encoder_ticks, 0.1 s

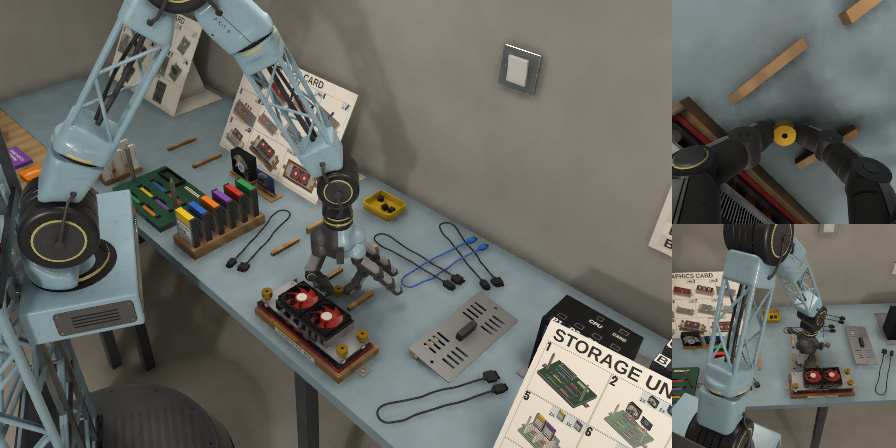R joints -2 28 -10 126 11 27 -4, 574 -59 28, 1 0 -100, 98 -22 1, 17, tips 0 -21 176, 30 122 159, 0 19 178, -30 123 158. Torso joints 435. Base. Camera 275 -1038 983, 23 76 -61, 96 -28 0
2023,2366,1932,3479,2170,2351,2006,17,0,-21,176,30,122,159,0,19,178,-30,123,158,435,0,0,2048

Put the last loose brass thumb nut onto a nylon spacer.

2022,2361,1930,3479,2168,2356,2007,1,0,-14,173,30,115,165,0,8,174,-30,115,164,435,0,0,2048
